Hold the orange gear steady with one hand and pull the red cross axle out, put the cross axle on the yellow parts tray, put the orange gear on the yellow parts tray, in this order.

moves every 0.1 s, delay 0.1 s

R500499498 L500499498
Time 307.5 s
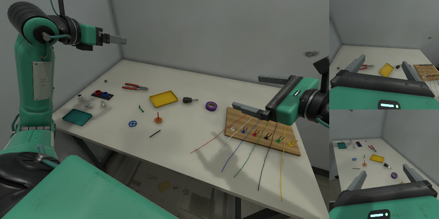C545 R562565334453538579572464560110e636610247 L458544383551537578584498446110e387604325

R500496498 L500496498
R500490499e500491500 L501489498e500490501
R501482499e500483499 L501481499e500482500
R501475498e500477500 L500474498e500476501
R501474498e500477502 L500473498e499475502
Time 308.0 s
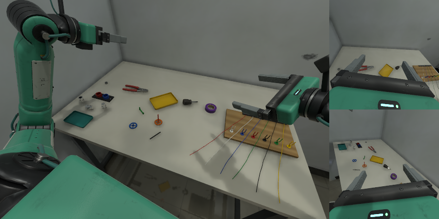C545 R562564334453538579572464560110e636611247 L458543383551537578584498446110e387605326

R500475499e500477502 L500475499e499476502
R500478499e500479500 L500478499e500479500
R500481498e499482498 L501481498e501483499
R501487498e499487495 L501487498e502489497
hold
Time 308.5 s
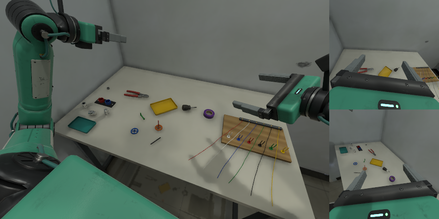C545 R562564334453538579572464560110e636611248 L458543383551537578584498446110e387604326

hold
hold
hold
hold
R494506502499498500500 L501508494500502501500
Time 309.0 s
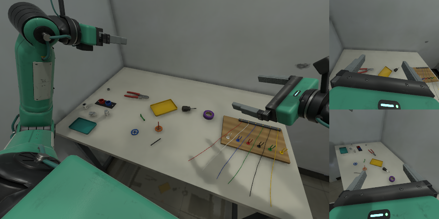C545 R562565334453538579572464560110e636611247 L458544383551537578584498446110e387604325

R487513508497496500500 L502520491499504502500
R480521513496493499500 L503531490498506502500
R475525516495492499500 L503537489498507503500
R472530519494491499500 L505543486498508504500
R469533520493490499500 L506548484497509504460
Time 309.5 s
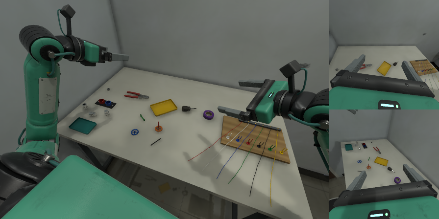C545 R552575341445544571564468570110e632613251 L459559379557541571578500438110e389615318

R469535520493489499500 L506551484497510504460
R469535521493489499500 L507551484497510504460e510533463
R469535520493489499500 L508550485497509505460e509528464
R469535520493489498460 L508551486497509505460e506523463
R469535519493490498460 L509551486497510504473e505520463
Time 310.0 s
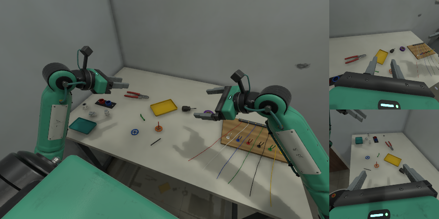C545 R535595352433554552547477585110e621616261 L463586371564549559567502425030e394634299

R469535518493490499460 L509551487497510504500e504516465
R470537518493490499500 L510551487497510504500e504512468
R471537518493490499500 L511551488497510505500e503509471
R470538517493489499500 L513550490497510505500e503507476
R470538515493489499500 L514550491497509504500e503505481
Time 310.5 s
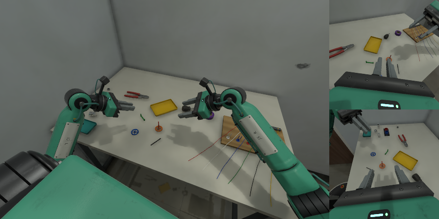C545 R518615363427561530529488595062e607617272 L468614365570557543551502414014e397642280

R473537513493490498500 L515547493497509504500e503505488
R475535511494491498500 L517543495497508504500
R479531509496493499500 L517536498498507503500
R483527506497495499500 L515529500498505502500
R487521503 L513521501499503501500
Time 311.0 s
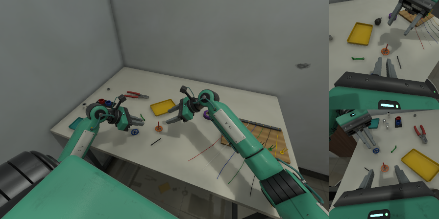C545 R504634369425565510512499599062e591616282 L476637363571563530538500408014e399644273

R491515501 L511514501
R496508499500500500500 L507507500
hold
R500499499
hold
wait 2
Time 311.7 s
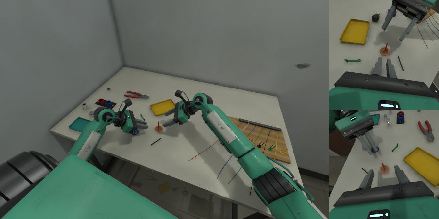C545 R501640370425566508510500599062e586616283 L480643364572564528537500407014e401646274

R501497498 L500498498
hold
R501498498 L501498498
hold
hold
hold
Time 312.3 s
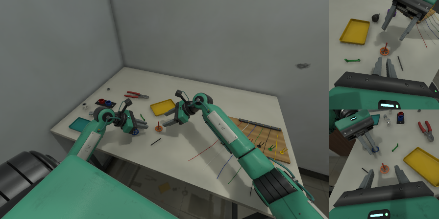C545 R501640369425566508510500599062e586616283 L480643364572564528537500407014e401646274

R494506499
R488513499
R485519499
R485522499
R487522498e483508498
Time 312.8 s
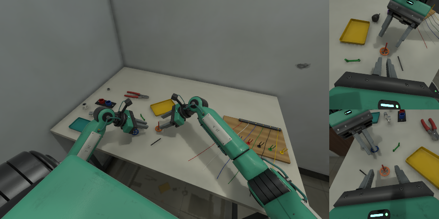C545 R496646369425566508510500599062e583618283 L480643364572564528537500407014e401646274

R490519499
R494517499
R496513499 L500499499
R499508499500501500500
R500505499
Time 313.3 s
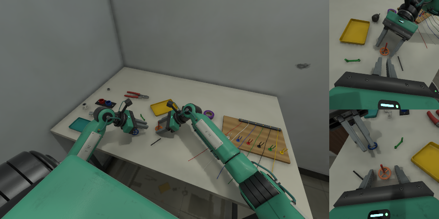C545 R492656369425566508510500599062e576621282 L480643364572564528537500407014e401646273

hold
hold
R500499499500500500460
R500499499500500500460
R500499499500500500460
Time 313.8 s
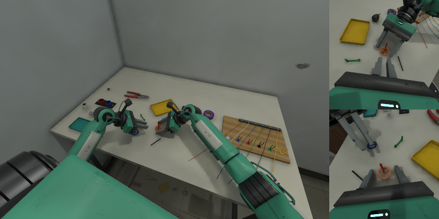C545 R491657370425565508511500599050e576621282 L480643364572564528537500407014e401646274

R500499499500500500460
hold
hold
R501499498
hold
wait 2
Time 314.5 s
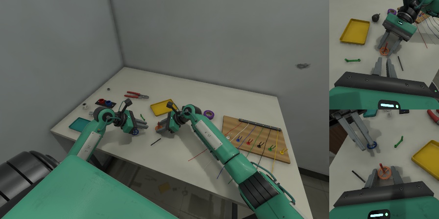C545 R492657369425566508511500599041e576621282 L480643364572564528537500407014e401646274

R500499499 L509500502
L518502506e515506512
L524503508
L525503508
L521503507
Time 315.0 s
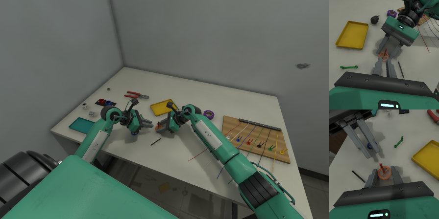C545 R491657369425565508511500599041e576621282 L488644367572564528537500407014e406647277

L516502505
L511501503
L508500502
L504500500
hold
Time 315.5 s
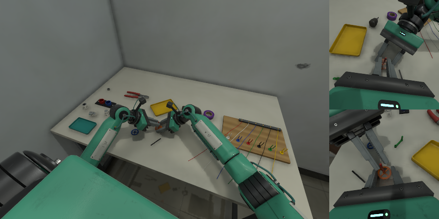C545 R491657369425566508511500599041e576621282 L495645370572564528537500407014e411649282

hold
L501499499501500501486
L501499499
L500498499500500500500
hold
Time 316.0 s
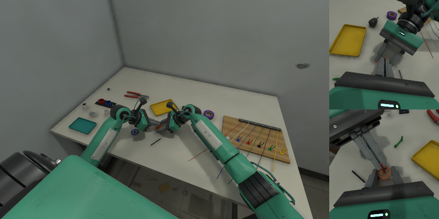C545 R491657370425565508511500599041e576621282 L495646370571564528537500407003e411649282

hold
hold
L500496499
L500494499
L500491499
L500488499
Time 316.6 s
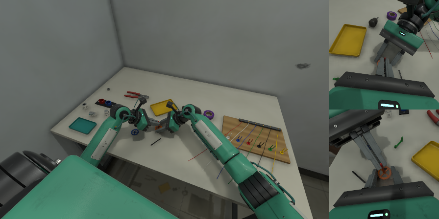C545 R491656370425565508511500599041e576621282 L495645370571564528537500407003e411649283

L500486499
L500487499e503500507
L501488499
L501490499
L500493499
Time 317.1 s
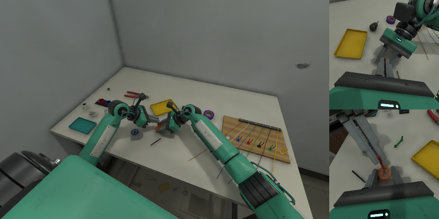C545 R491657369425566508511500599041e576621282 L495639370571564528537500407003e411648286

hold
hold
hold
L497496501504503502500
L493493503510506505500
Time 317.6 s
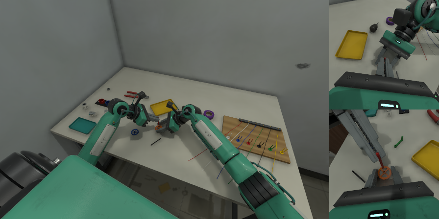C545 R491657369425566508511500599041e576621282 L494637370571564528536501407003e411648286

L492492508516511508500
L494493512521516512500
L496493517526520515500e482482523
L497494519528522517500e483480524
L498495520528523518500e484478525
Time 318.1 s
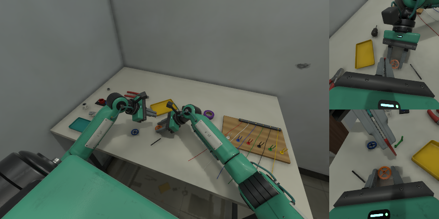C545 R491657369425566508511500599041e576621282 L491634377566567534506540409003e402641294

L499496520527524519500e485477525
L500498520527525520500e487477526
L500498520526525520500e489477525
L501499520525525520500e491477525
L501500519524526521500e494477524
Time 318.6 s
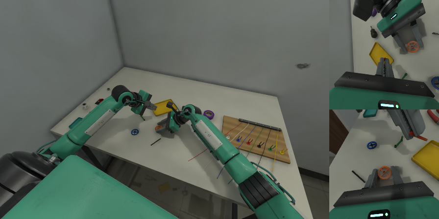C545 R491657369425566508511500599041e576621282 L491634388557571540451569448003e395629307

L502502518523526522500e497479523
L502503518522526522500e499480522
L503504518521527522500e502482521
L502506517521528523500e503483520
L503508515520528524500e505486518
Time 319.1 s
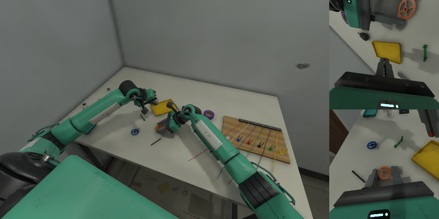C545 R491657369425566508511500599041e576621281 L492636399548575545414550509003e393618319

L502509515518528524500e507487518
L503509513516527523500e507489516
L502511511514524520500
L502517511510516513500
L502523511505508506500
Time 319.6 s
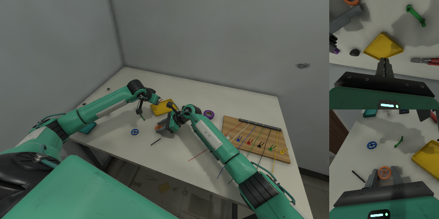C545 R491656369425565508511500599041e576621281 L493642406539579547420504559003e395611327

L501524508
L501520504500500501500
L501515501
L500510499
hold
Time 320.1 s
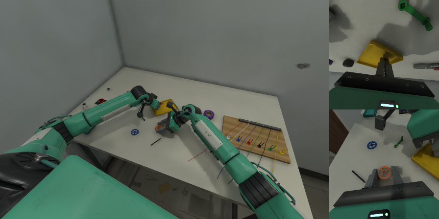C545 R491656369425565508511500599041e576621281 L493654410538579547422500562003e398613327

L500500499
hold
hold
L501498498500500500514
hold
hold
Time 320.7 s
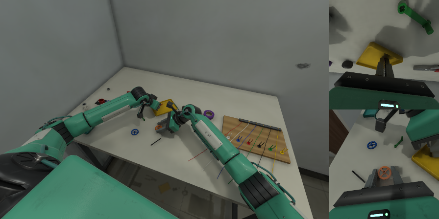C545 R491656369425566508511500599041e576621281 L493654410538579547422500562005e398614327

hold
L500498499
L500491499
L499482499
L495473498e496493502
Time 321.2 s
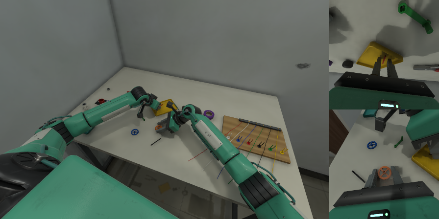C545 R491656369425566508511500599041e576621281 L493653410538579547422500562017e398613327

L491469496
L486469494
L481471493
L479476493
L480483493
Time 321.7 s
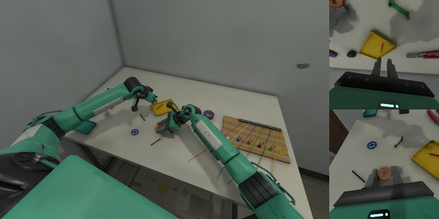C545 R491657369425566508511500599041e576621281 L487639408538579547422500562017e391606327

L483489494
L487492495
L493495496
hold
L500499499501500500500
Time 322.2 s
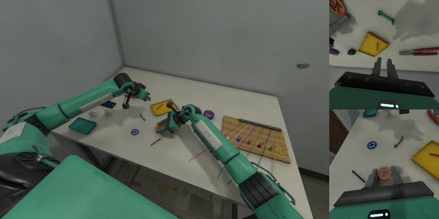C545 R492657369425566508511500599041e576621281 L479633406538579547422500562017e384599324

hold
hold
R501489501
R502480505500501500500
R504477511500505500500
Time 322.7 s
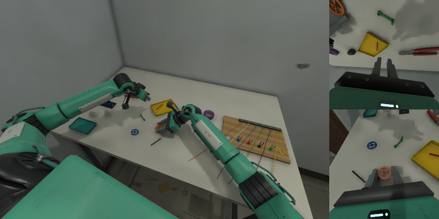C545 R492655370425566508511500599041e576621282 L479633406538579548422500562017e383599324

R505480516500511500500
R506483520500516500500
R507486524501518500500
R507489526501518500500
R507492526500519500500
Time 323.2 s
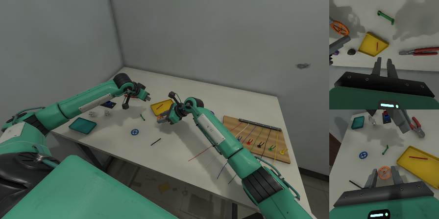C545 R494646379429566524532500595041e578617284 L479633406538579548422500562017e383599324

R508495527500519500500
R508498527501519500500e489497504
R509500527501519500500
R508502526500519500500
R508505525500518500500
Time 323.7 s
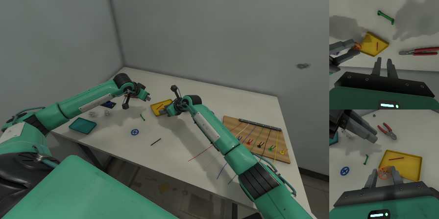C545 R498645395441566547562500578041e575615286 L479633406538579548422500562017e383599324

R507507523501517500500
R507510519501515500500
R505511516500512500500
R504515512
R503516509500502499500
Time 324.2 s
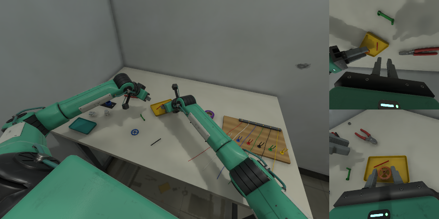C545 R502649407456566562582500558041e568612289 L479633405538579548422500562017e383599324

R503514505
R501509501
R501504499
hold
hold
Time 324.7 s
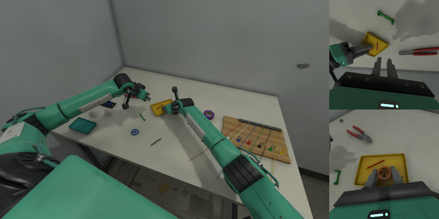C545 R502656410458566562583500556041e563611290 L479633405538579548422500562017e383599324

hold
R501500498500500500514
hold
hold
hold
R500495498
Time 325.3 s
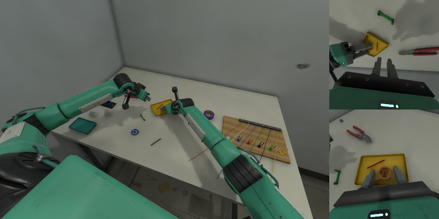C545 R502656410458566563583499556055e563611290 L479633406538579548422500562017e383599324

R501486497
R502474495
R505466492
R508464486
R513465480
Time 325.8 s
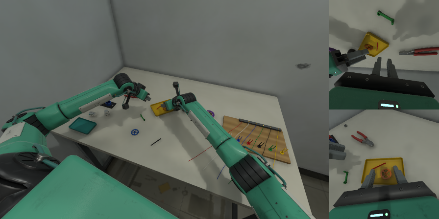C545 R504645408458566563583499556055e568610290 L479633405538579548422500562017e383599324

R514471477
R514478477
R513485479
R511490483
R507494488
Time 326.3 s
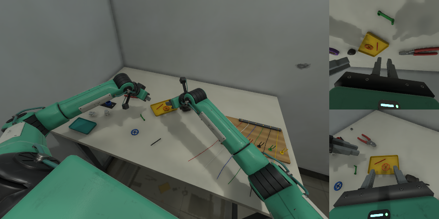C545 R511633398458566563583499556055e582614286 L479633406538579548422500562017e383599324

hold
hold
hold
hold
hold
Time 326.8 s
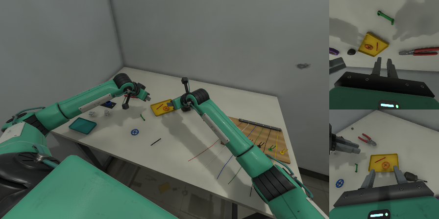C545 R512632396458566563583500556055e585615284 L479633406538579548422500562017e383599324

hold
hold
hold
hold
hold
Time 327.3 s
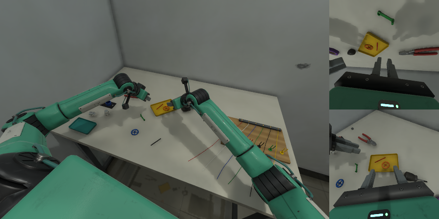C545 R512632396458566562583500556055e585615284 L479633406538579548422500562017e383599324

done
